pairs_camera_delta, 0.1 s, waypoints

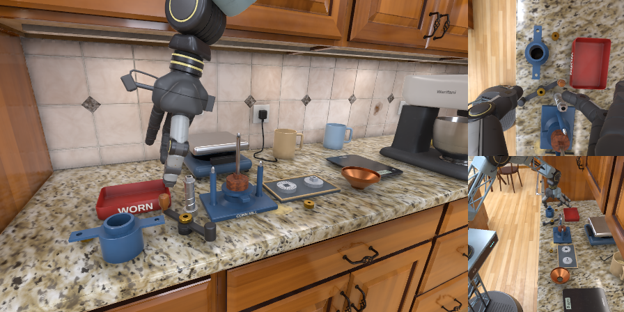R -134 15 462, -25 94 22, -37 -30 88, 73, tips 0 -57 176, 30 125 157, 0 40 169, -30 125 157. Camera 1234, 2 -95 -31

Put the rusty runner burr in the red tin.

position x=+38 y=-15 z=+28 rotation rx=-3.2 ry=-2.2 rz=+6.6 grip=-15 thumb thumb_x=+0 thumb_y=+14 thumb_z=-7 index index_x=+0 index_y=+0 index_z=+0 middle middle_x=+0 middle_y=-3 middle_z=-3 ring ring_x=+0 ring_y=+0 ring_z=+0
